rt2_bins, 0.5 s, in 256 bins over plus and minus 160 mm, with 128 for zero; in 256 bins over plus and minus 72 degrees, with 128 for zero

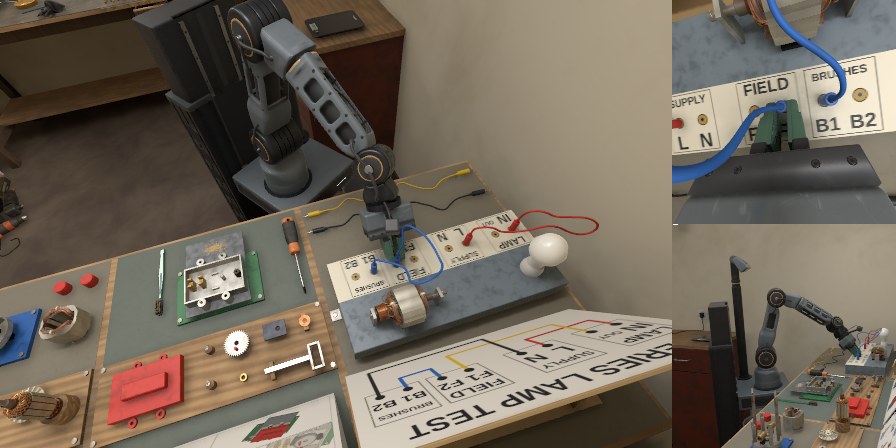R 528 -102 72, 52 -33 -79, -56 -83 -3, 12. Base. Camera 677 -396 643, -42 40 -82, 76 65 -8

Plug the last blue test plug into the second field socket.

0 128 129 128 127 128 128 180 128 128 128
